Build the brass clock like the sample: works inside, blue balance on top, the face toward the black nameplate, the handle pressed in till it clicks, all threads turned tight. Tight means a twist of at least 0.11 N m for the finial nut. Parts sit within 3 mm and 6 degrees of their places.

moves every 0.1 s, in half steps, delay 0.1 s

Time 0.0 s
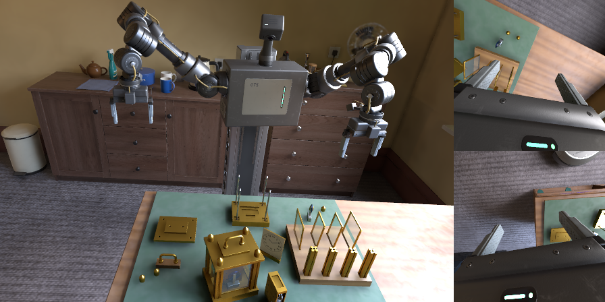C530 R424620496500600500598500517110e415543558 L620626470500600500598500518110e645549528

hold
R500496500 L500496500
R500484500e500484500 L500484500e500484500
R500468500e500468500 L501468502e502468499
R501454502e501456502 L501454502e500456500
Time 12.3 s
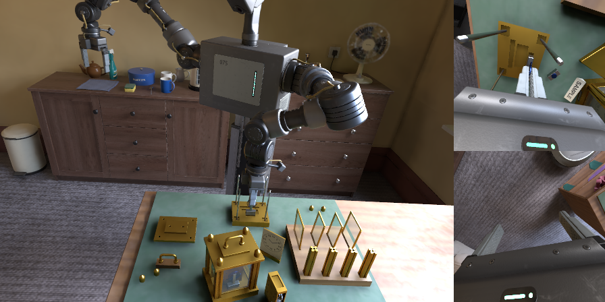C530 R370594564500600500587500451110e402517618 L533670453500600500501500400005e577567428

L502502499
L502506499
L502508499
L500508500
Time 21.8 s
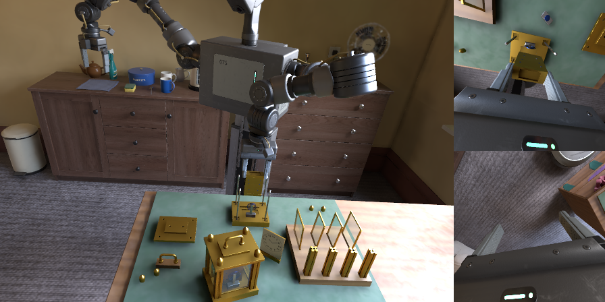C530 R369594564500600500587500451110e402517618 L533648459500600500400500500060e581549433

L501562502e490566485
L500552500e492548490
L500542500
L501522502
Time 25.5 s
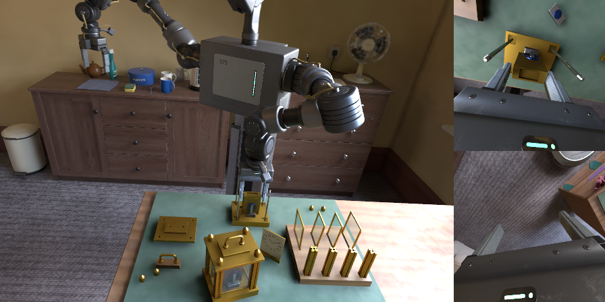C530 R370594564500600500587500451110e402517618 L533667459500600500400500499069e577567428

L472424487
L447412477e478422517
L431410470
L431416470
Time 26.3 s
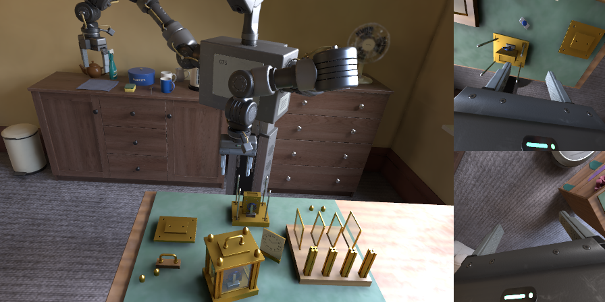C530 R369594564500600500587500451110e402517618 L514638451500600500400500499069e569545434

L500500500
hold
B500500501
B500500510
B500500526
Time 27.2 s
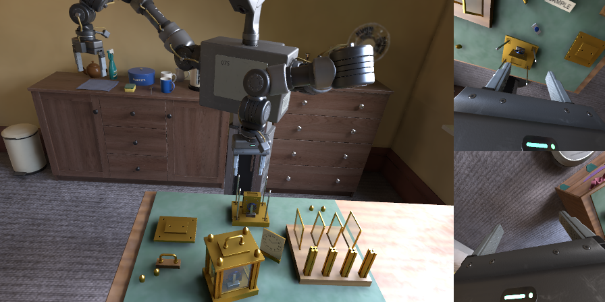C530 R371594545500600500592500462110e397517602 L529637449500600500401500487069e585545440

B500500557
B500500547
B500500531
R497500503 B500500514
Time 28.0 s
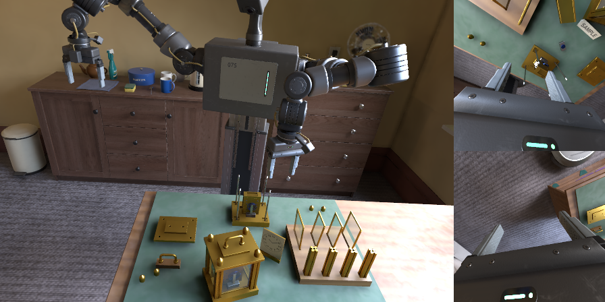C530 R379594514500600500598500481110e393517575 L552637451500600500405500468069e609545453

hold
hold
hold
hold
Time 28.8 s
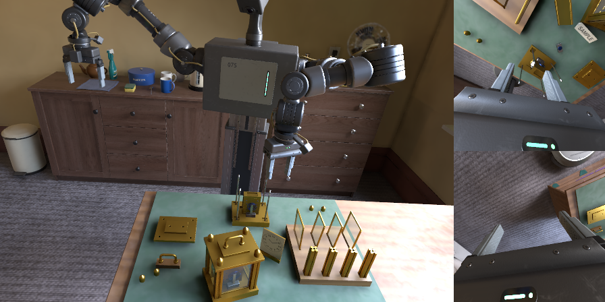C530 R379594514500600500598500481110e393517575 L549638449500600500408500460050e606546452

L423570448500450500500
L425582447500450500500
L437592457498456501500
L451604467498462501500e437580492
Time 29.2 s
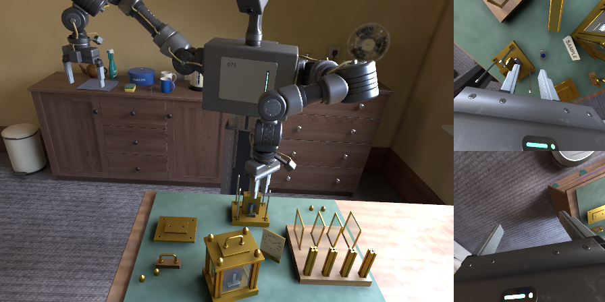C530 R379594514500600500598500481110e393517575 L533651438501600501428501431038e588559447

L467610476498472501500e453580494
L479606484498480501500e463578499
L489588493498486501500
L497560499498492501500
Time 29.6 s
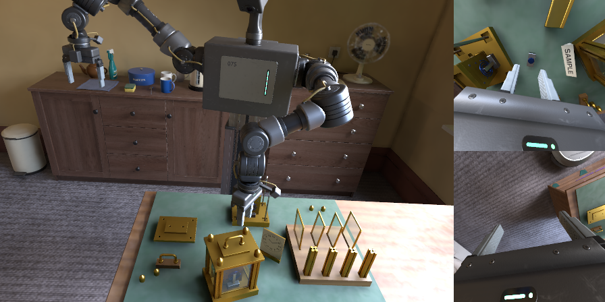C530 R379594514500600500598500481110e393516575 L525674433501600501446501416038e576576446

L502528499
hold
L500500500
hold
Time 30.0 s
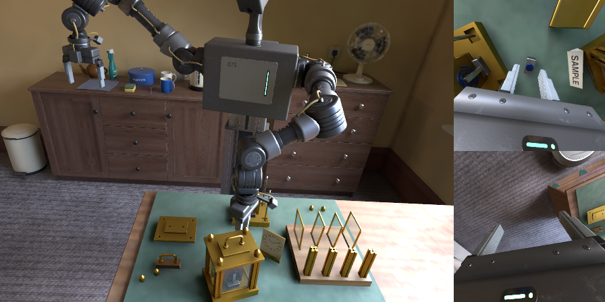C530 R379594514500600500598500481110e393516575 L525682433500600500449500414038e575582447

L500502500
L502514499500498500500
L502524499
L502526499501498502500
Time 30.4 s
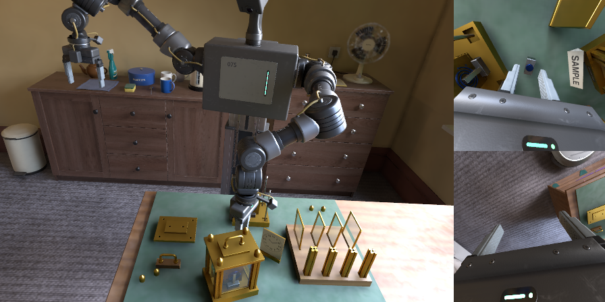C530 R379594514500600500598500481110e393517575 L525684432500600500449500414038e575584447

L502524499500498500462
L502514499500498500500
hold
hold
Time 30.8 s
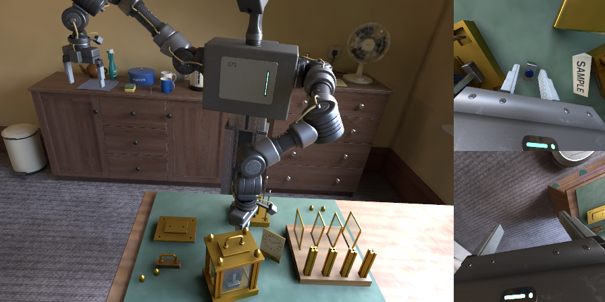C530 R379594514500600500598500481110e393516575 L525688432500600500450500413031e575587447

hold
hold
hold
hold
L500474500500498500500
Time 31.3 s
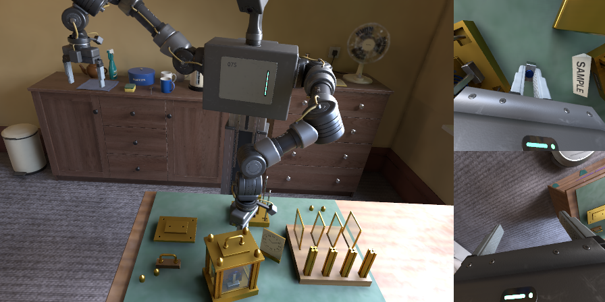C530 R379594514500600500598500481110e393516575 L525688432500600500450500413017e575587447

L500444500500494500500
L501418504500492500500
L502404506500490500500e516432498
L503390507500488500500e515424501
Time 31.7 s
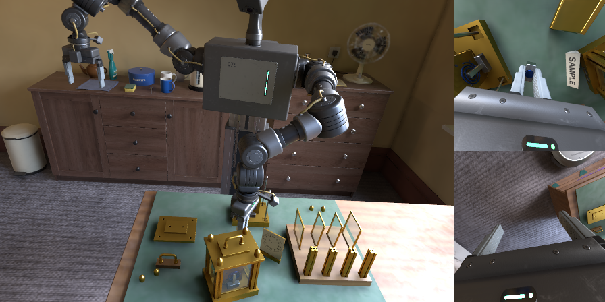C530 R379594514500600500598500481110e393517575 L525675433499600500454500411017e578576446

L506384515502486499500e521416505
L508386527502482499500e521404511
L514400544502478499500e526416514
L521444569500468500500e528442511
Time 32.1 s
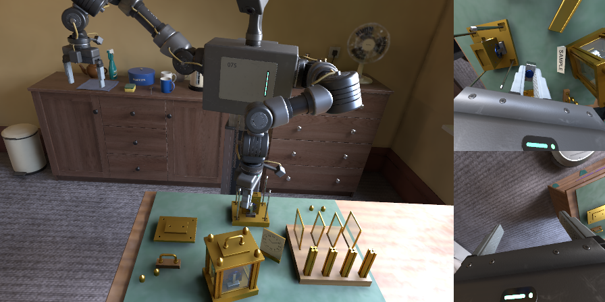C530 R379594514500600500598500481110e393517575 L526654436499600500464500407017e582561447

L529500589500460500500e523480504
L528540588502460499500e513518495
L523562573502466499500e502546489
L513562546502478499500e496550489
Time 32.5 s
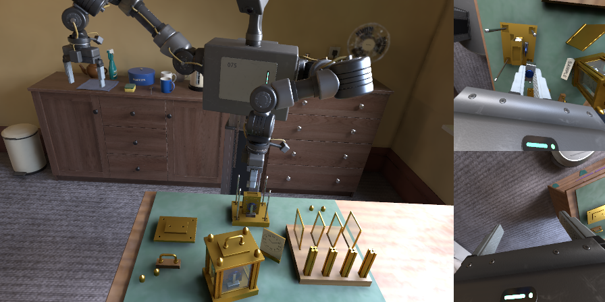C530 R379594515500600500598500481110e393517575 L531650453500600499490499401017e587555448

L505548519502490499500e497536493
L501528508
hold
hold
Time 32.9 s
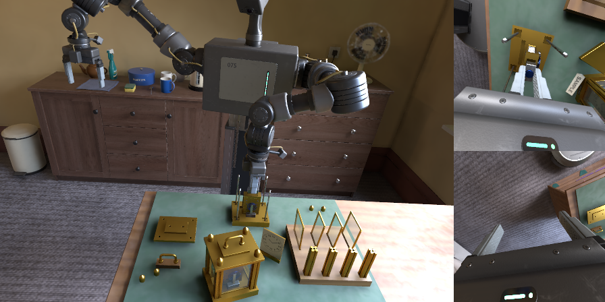C530 R379594514500600500598500481110e393517575 L533660459500600500501500400017e586564446

hold
L502502499
L503506497
L501508497
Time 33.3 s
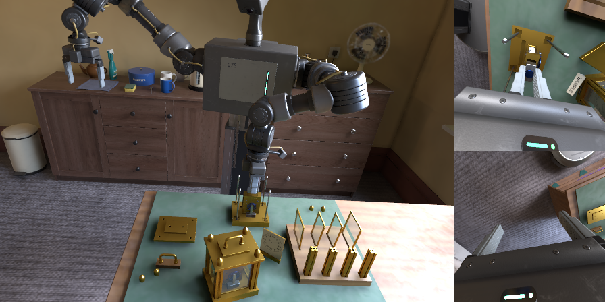C530 R379594514500600500598500481110e393517575 L533661459500600500501500400017e586564446

L500508500
L500508500
L500508500
L500508500
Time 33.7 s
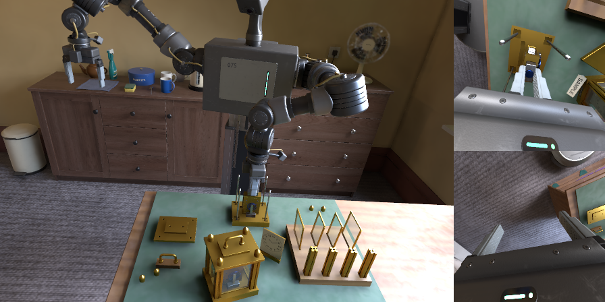C530 R379594514500600500598500481110e393517575 L533663459500600500501500400017e586565446

L502506499
L503504501
hold
hold
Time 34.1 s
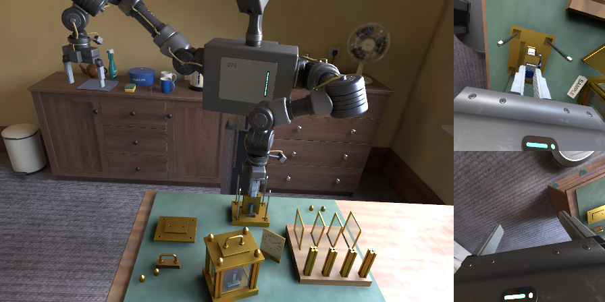C530 R379594514500600500598500481110e393517575 L533664459500600500501500400017e586567446

L500500500
L500500500500500500511
hold
hold
hold
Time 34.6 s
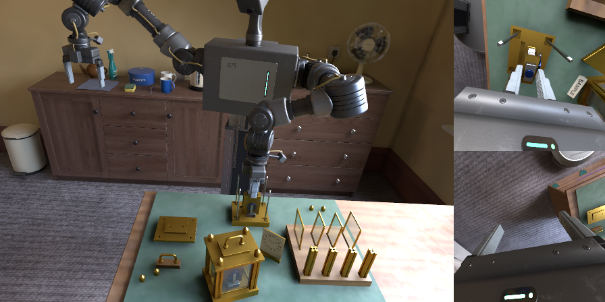C530 R379594514500600500598500481110e393517575 L533664459500600500501500400028e586567446

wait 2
L502478499500498500500
L503456490500494500540
L511452462500476500540
L521464430500458500540
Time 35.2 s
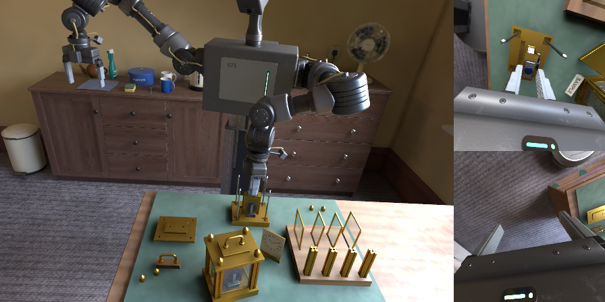C530 R379594514500600500598500481110e393517575 L534658457500600500505500400032e589562447

L526480405500444500540e537488501
L530496393500436500540e530502500
L533506387500432500500e523514498
L532510392500434500500e507518497
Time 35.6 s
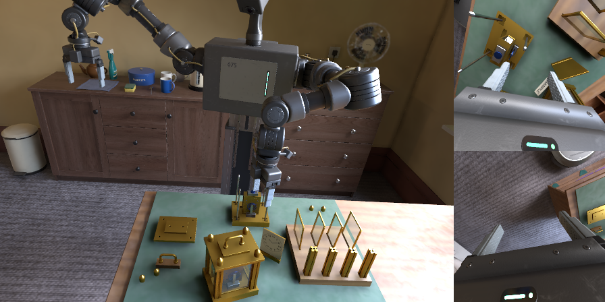C530 R379594514500600500598500481110e393517575 L540655436500600500547500412090e595562447

L529512401497440499500
L524516416497450499500
L517524442498466501500
L507528467498482501500
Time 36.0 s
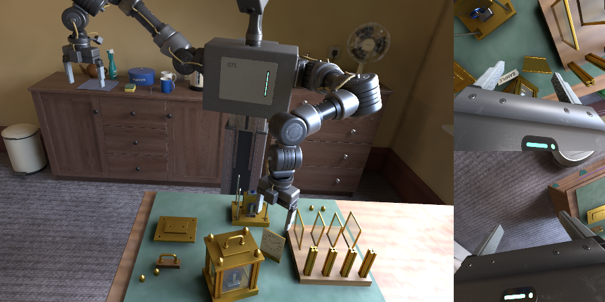C530 R379594514500600500598500481110e393517575 L545657417500600501577500436094e594565446

L502518489
L501504497500498500500
hold
hold
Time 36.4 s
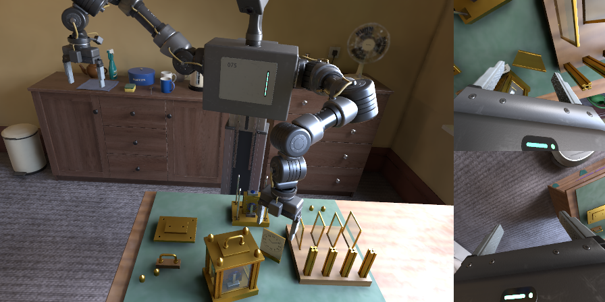C530 R379594514500600500598500481110e393517575 L546661413500600501582501443094e593569446

L500514500
L500530500
L501542502
L501544502497500499500
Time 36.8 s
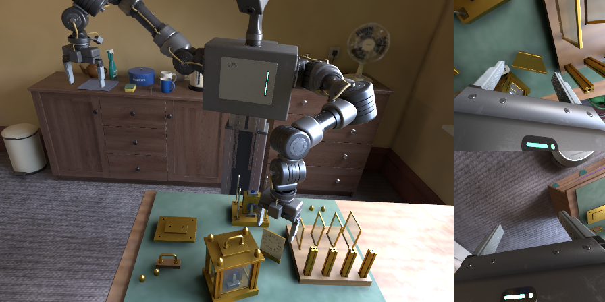C530 R379594514500600500598500481110e393517575 L546664413500600501582501443094e593571445

L500538500
L500526500500500500460
L503514501500500500460
L500504500500500500460
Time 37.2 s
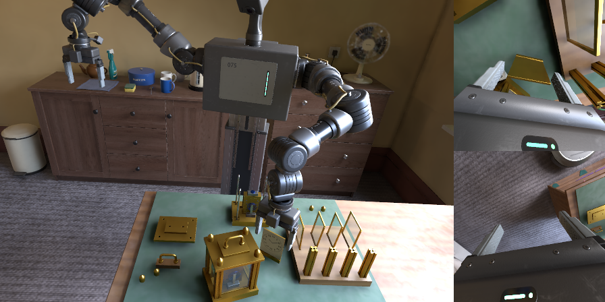C530 R379594514500600500598500481110e393517575 L546672413500600500582500443081e592577445

L500500500500500500460
L500500500500500500490
L500500500500500500490
L500500500500500500490
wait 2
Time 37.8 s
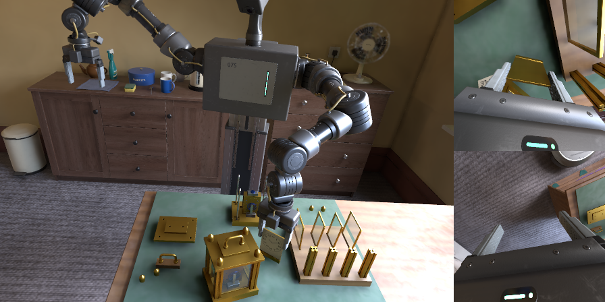C530 R379594514500600500598500481110e393517575 L546673413500600500582500443072e592577445

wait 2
L500476500500508500500
L501448502500514500500e505454502
L500420506500524500500
L497402514500534500500
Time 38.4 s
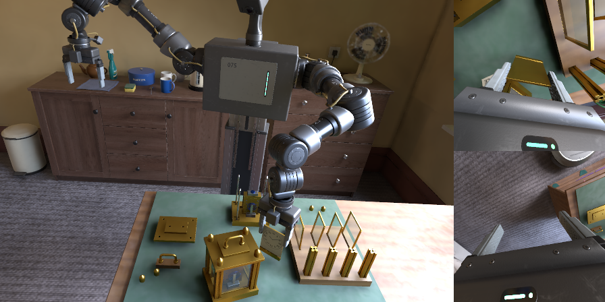C530 R379594514500600500598500481110e393517575 L546667413500600500579500439072e592573445

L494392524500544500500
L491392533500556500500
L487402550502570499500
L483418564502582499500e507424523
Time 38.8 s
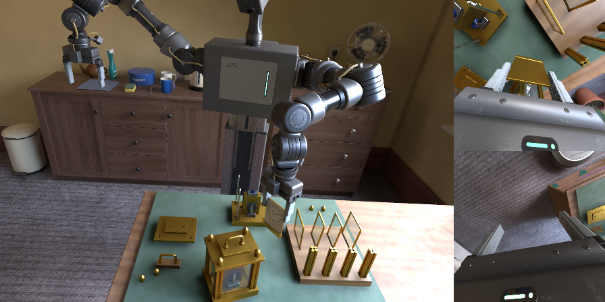C530 R379594514500600500598500481110e393517575 L545645418500600499554499416072e595556448

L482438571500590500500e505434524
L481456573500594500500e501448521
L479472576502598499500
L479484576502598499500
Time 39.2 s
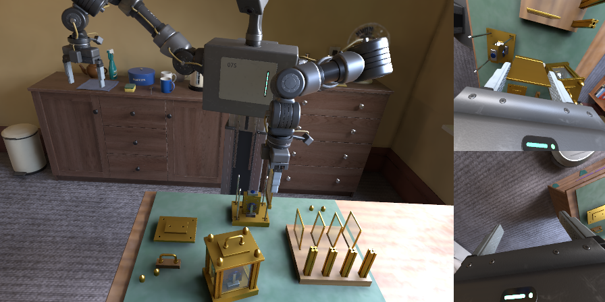C530 R379594514500600500598500481110e393517575 L541631433500600499491499400072e597542453

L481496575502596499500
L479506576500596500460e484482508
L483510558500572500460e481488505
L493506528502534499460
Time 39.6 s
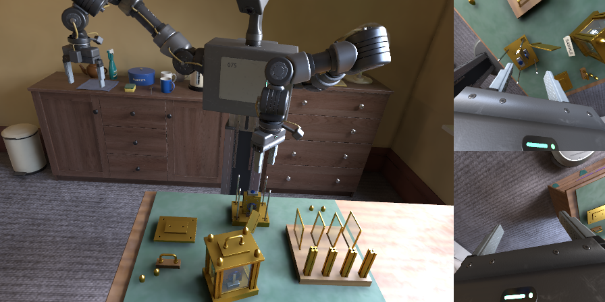C530 R379594514500600500598500481110e393517575 L537629450500600499426499433062e594536455

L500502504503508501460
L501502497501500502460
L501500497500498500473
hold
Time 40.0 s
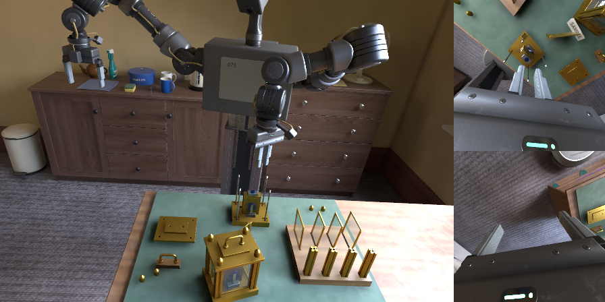C530 R379594514500600500598500481110e393517575 L536630453500600500416500445006e593536455

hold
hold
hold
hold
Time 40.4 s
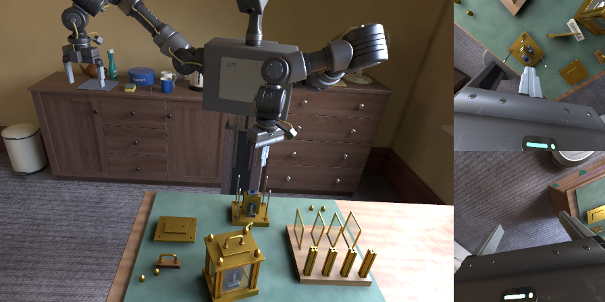C530 R379594514500600500598500481110e393517575 L536630453500600500417500445000e593536455

L497510493500484500500
L494522483500466500528
L489534472500446500500
L486544463500428500500
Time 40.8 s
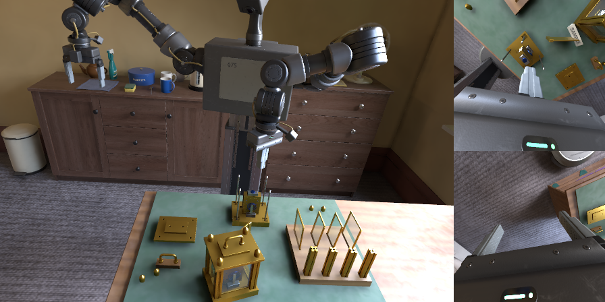C530 R379594514500600500598500481110e393517575 L535632451500600500424500435002e592538454

L482554458501414502500
L481558456499408503500e476556481
L482558453498406501500e475554484
L482558453498406501500e475556486
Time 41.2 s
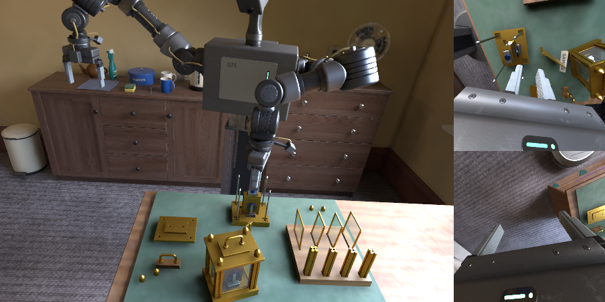C530 R379594514500600500598500481110e393517575 L532643442500600500476500403028e588550450

L483558455498406501500
L483558455498408501500
L485558459498416501500
L487556464498430501500
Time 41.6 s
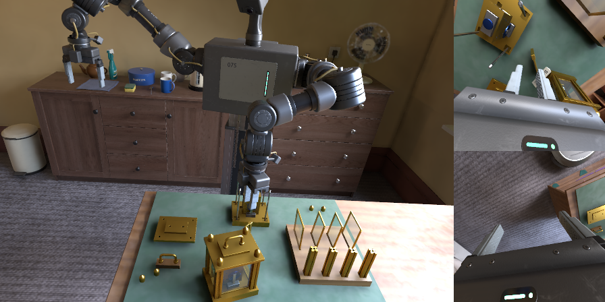C530 R379594514500600500598500481110e393517575 L527658431500600499553499415028e581567446

L490546478500450500500
L494534489500472500500
L499518496498488501500
hold
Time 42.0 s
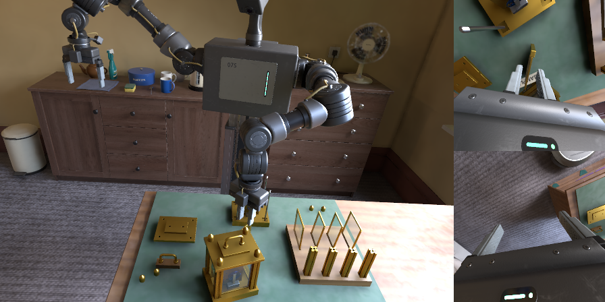C530 R379594514500600500598500481110e393517575 L525667427501600500577499436028e578574446

hold
L500500500
hold
hold
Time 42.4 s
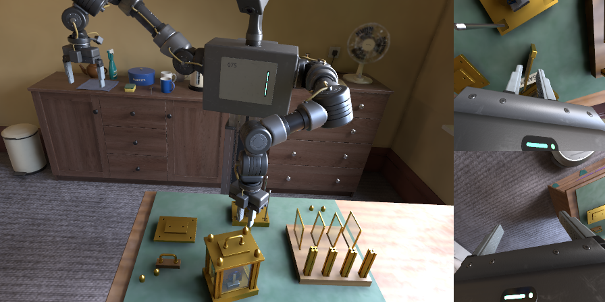C530 R379594514500600500598500481110e393517575 L525668426500600499578499438028e578574446

L502514499502500499500
L503528497504500499500
L501538497e487520500
L501540497
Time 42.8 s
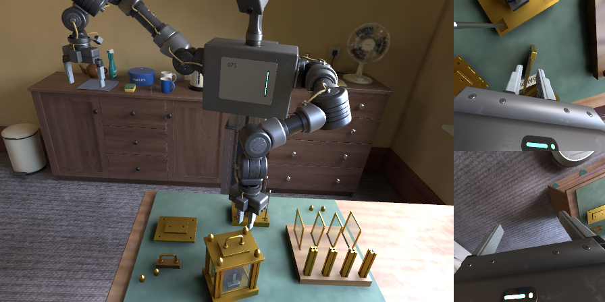C530 R379594514500600500598500481110e393517575 L526671426501600500578499437028e577577446

L500534500501500502500
L501528502501500502472
L500516500
hold
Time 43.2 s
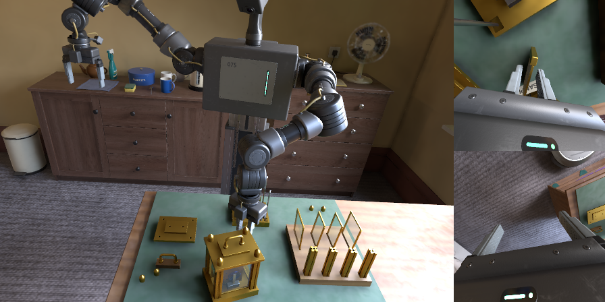C530 R379594514500600500598500481110e393517575 L526678426500600501578500438028e576581446

hold
hold
hold
hold
